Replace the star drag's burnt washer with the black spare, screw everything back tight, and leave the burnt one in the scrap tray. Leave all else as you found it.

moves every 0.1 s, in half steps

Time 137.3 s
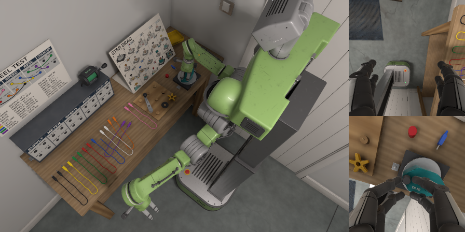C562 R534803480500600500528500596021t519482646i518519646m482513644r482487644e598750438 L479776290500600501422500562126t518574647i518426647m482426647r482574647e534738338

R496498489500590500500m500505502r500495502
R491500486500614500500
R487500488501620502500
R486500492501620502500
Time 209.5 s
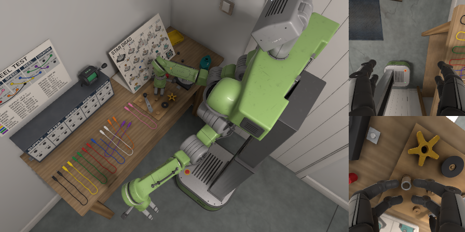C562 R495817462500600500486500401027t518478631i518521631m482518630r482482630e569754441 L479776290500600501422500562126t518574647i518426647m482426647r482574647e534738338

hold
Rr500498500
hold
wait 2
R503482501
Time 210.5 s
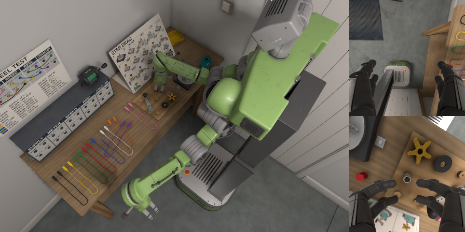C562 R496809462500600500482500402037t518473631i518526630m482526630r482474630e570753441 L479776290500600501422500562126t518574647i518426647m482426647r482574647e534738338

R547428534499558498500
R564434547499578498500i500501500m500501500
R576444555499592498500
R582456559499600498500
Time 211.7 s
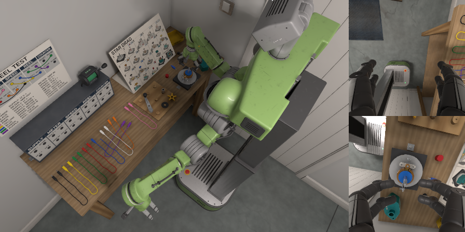C562 R539796495499600500412499547043t518470631i518530630m482530630r482470630e593760446 L479776290500600501422500562126t518574647i518426647m482426647r482574647e534738338

R520560514501536497500
R508554505502520499500
R504546500
R504536499
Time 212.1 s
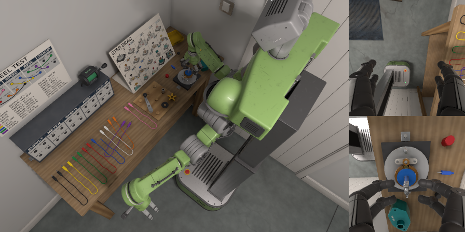C562 R541807497500600500421500562043t518470631i518530630m482530630r482470630e595764445 L479776290500600501422500562126t518574647i518426647m482426647r482574647e534738338

R502526499
R502514499
hold
hold
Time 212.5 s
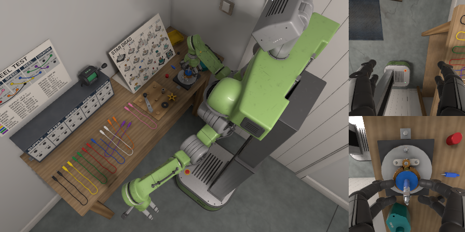C562 R541811497500600500421500561043t518470631i518530630m482530630r482470630e596764444 L479776290500600501422500562126t518574647i518426647m482426647r482574647e534738338

hold
Rt500506500i500495500m500495500r500505500
Ri500489500m500489500r500511500
Ri500490500m500490500r500510500
Rt500498500i500501500m500495500r500505500
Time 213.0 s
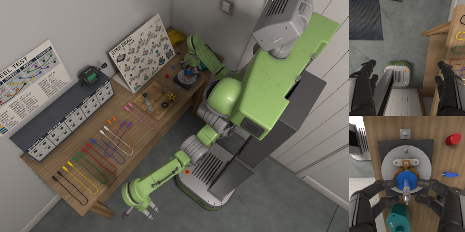C562 R541811497500600500421500561036t518473631i518526631m482522631r482478631e596764444 L479776290500600501422500562126t518574647i518426647m482426647r482574647e534738338

Rt500500499i500498499m500500499
Rt500502498i500495497m500498498r500502498
Rt500503499i500494498m500497498r500503498
Rt500505499i500492498m500495499r500505498
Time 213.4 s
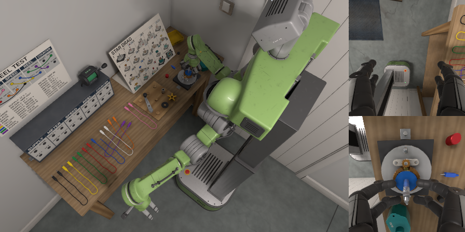C562 R541811497500600500421500561036t518473630i518525630m482519629r482481629e596764444 L479776290500600501422500562126t518574647i518426647m482426647r482574647e534738338

R502498499
hold
R502498499i500491497
R502496499t500506498i500490496m500498499r500502499
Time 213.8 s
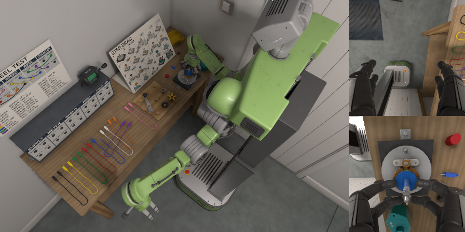C562 R541811497500600500421500561036t518473631i518525631m482516629r482485628e595764444 L479776290500600501422500562126t518574647i518426647m482426647r482574647e534738338

R502492499
R502488499t500507497i500488496m500497499r500503499
R504484499
R504480499
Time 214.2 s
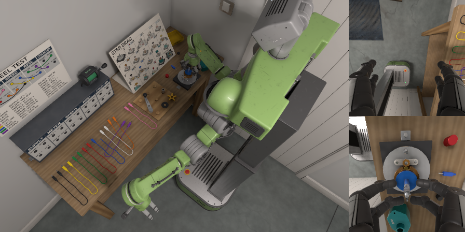C562 R541809497500600500421500561035t518474631i518525631m482513628r482487627e595764445 L479776290500600501422500562126t518574647i518426647m482426647r482574647e534738338

R503474501
R503470501
R502470499
R502470499
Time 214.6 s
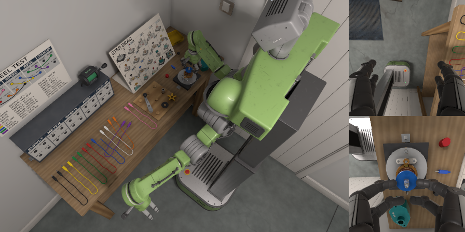C562 R541802497500600500421500561035t518474631i518525632m482513627r482488627e594763445 L479776290500600501422500562126t518574647i518426647m482426647r482574647e534738338

R502476499
R502486499
hold
hold
R503500501
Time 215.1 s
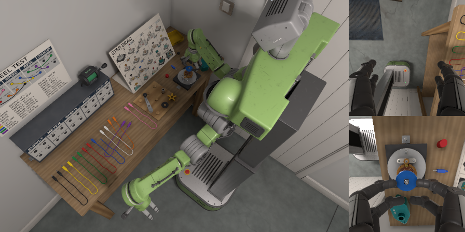C562 R541800496500600500421500561035t518474631i518525632m482513627r482488627e594762446 L479776290500600501422500562126t518574647i518426647m482426647r482574647e534738338

R503494501
R503484501
R502474499
R502466499
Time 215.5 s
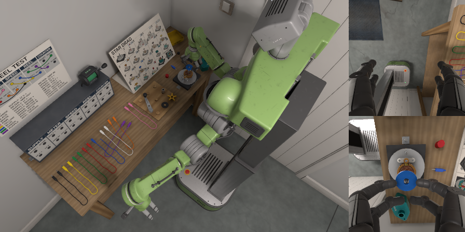C562 R541796497500600500421500561035t518474631i518525632m482513627r482488627e593761447 L479776290500600501422500562126t518574647i518426647m482426647r482574647e534738338

R494466496500496500500
R479470491500488500500
R460480485500478500500
R446490480500468500500
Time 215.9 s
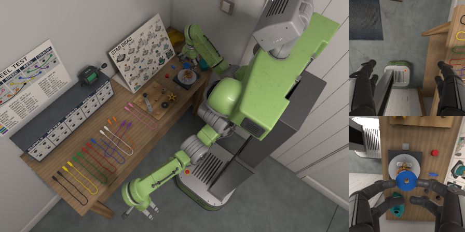C562 R535791494500600500415500552035t518474631i518525632m482513627r482488627e590756448 L479776290500600501422500562126t518574647i518426647m482426647r482574647e534738338

R431500474500456500500
R419508470500442500500
R410514465499430503500
R403518461499418503500
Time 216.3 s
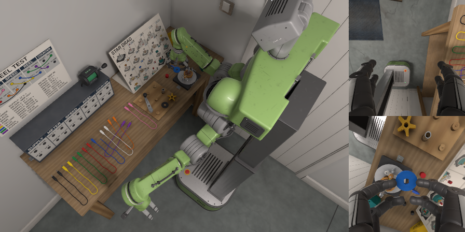C562 R520793489501600500401501517035t518474631i518525632m482513627r482488627e581755449 L479776290500600500422500562126t518574647i518426647m482426647r482574647e534738338

R401524462501412502500
R403528463501412502500
R410532465499420503500
R421532470500430504500
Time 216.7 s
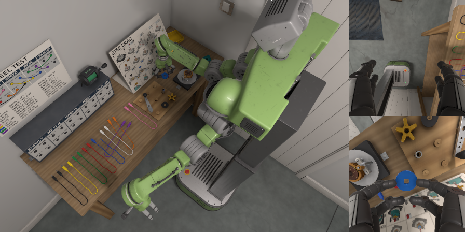C562 R497800480501600500413501451035t518474631i518525632m482513627r482488627e567750450 L479776290500600501422500562126t518574647i518426647m482426647r482574647e534738338

R431532474500440504500
R440534477501452504500
R453534481501462504500i500488494
R465536487499472503500e472472500
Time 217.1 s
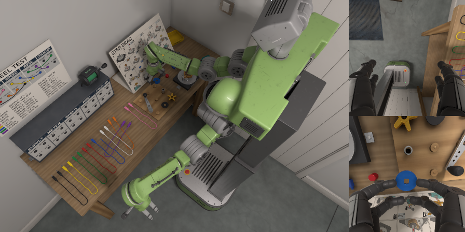C562 R485807475501600500434501425035t518474631i518525632m482513627r482488627e558745449 L479776290500600501422500562126t518574647i518426647m482426647r482574647e534738338

R478534493499482503500
R490532497501490502500
R502524499
hold
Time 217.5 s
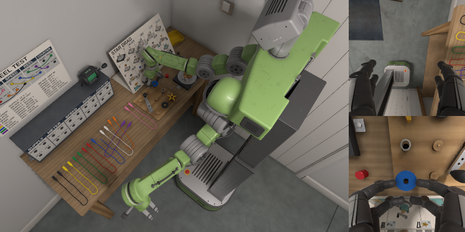C562 R482813475501600500439501421035t518473632i518525631m482513627r482488627e554742449 L479776290500600501422500562126t518574647i518426647m482426647r482574647e534738338

hold
R503498501
R503500501501500502500
hold
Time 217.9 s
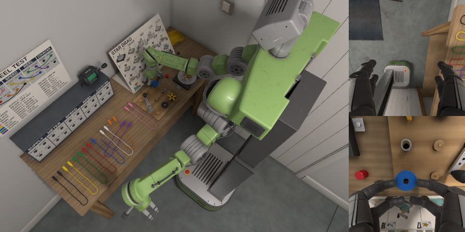C562 R482813475500600501439500421035t518473632i518525631m482513627r482488627e555742449 L479776290500600501422500562126t518574647i518426647m482426647r482574647e534738338

hold
R502510499
R501522497
R501526497
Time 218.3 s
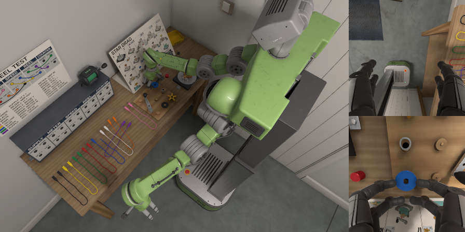C562 R482817474500600501439501421035t518473632i518525631m482513627r482488627e555742449 L479776290500600501422500562126t518574647i518426647m482426647r482574647e534738338

R502518499t500505498i500492497r500499500
R504510499t500502499i500497499r500499500
Rt500499500i500501500m500501500
Rt500498500i500502500m500502500r500499500
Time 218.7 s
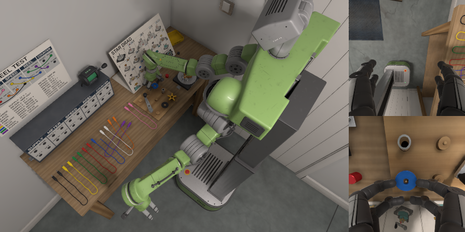C562 R482819474500600501439500421036t518473632i518525631m482513627r482487627e554742449 L479776290500600501422500562126t518574647i518426647m482426647r482574647e534738338

Rt500497500i500503500m500503500r500498500
Ri500503500m500504500r500496500
Rt500495499i500508501m500513502r500486502
Rt500498500i500506500m500514503r500486503
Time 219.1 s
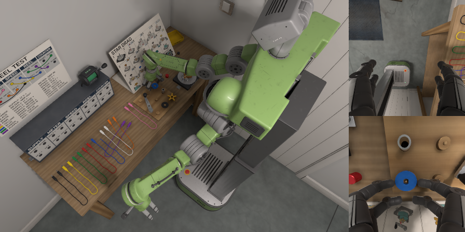C562 R482819474500600501439500421045t518468631i518530632m482521628r482479628e554742449 L479776290500600501422500562126t518574647i518426647m482426647r482574647e534738338

Rt500500499i500503499
Ri500499499m500506501r500494501
hold
Rt500501500
Ri500499500m500501500
R503496501
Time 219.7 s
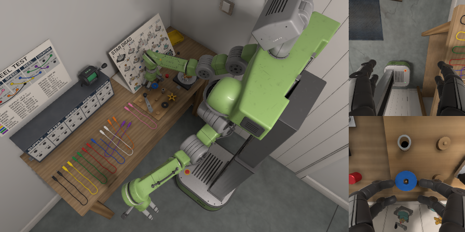C562 R482819474500600501439500421045t518470631i518531631m482529630r482471630e554742449 L479776290500600501422500562126t518574647i518426647m482426647r482574647e534738338

R503482501r500499501
R504464500t500504500i500497500m500497501r500502501
R511450502500508500500t500506500i500495500m500495501r500505501
R524440506500520500500t500505500i500495500m500495500r500505500
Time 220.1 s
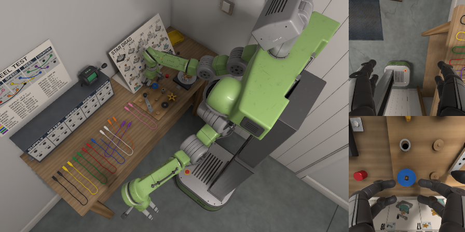C562 R482814474500600501438500421041t518472631i518529631m482529631r482471631e556743449 L479776290500600501422500562126t518574647i518426647m482426647r482574647e534738338

R541432513498532501500t500501499i500497499m500497499r500503499
R558428519497544499500t500499500i500498500m500499500r500502500
R575430523499556498500i500498499m500498499r500502499
R588436529499566498500t500501499i500495498m500494498r500506498
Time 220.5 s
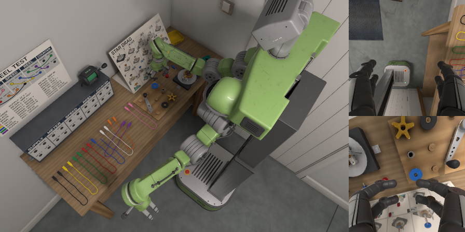C562 R491799477499600500420499440035t518474630i518525630m482525631r482475631e565748449 L479776290500600501422500562126t518574647i518426647m482426647r482574647e534738338

R599446532499574498500t500501500i500499500m500499500r500501500
R604456534499580496500t500501500i500501501m500501501r500499501
R609470536499580496500
R610486538499580498500
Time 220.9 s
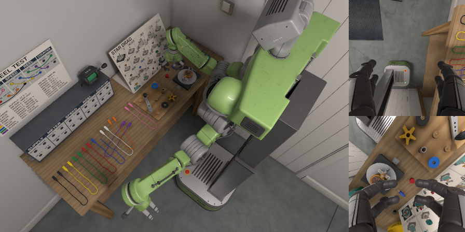C562 R515788485499600501400499497033t518475630i518524630m482523631r482477631e578752449 L479776290500600501422500562126t518574647i518426647m482426647r482574647e534738338

R605508536499574498500m500501500r500499500
R597528530497566497500
R577548525499554496500
R556562518499544498500
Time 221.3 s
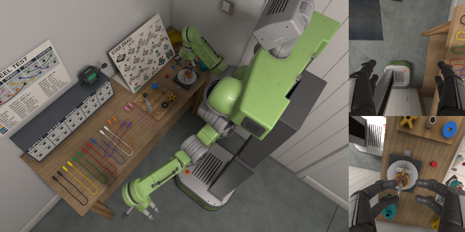C562 R534793491499600500410499543033t518475630i518524631m482524631r482476631e590758446 L479776290500600501422500562126t518574647i518426647m482426647r482574647e534738338

R532566512499534498500
R519564506500526500500
R510556503502516499500
R504546500502508499500
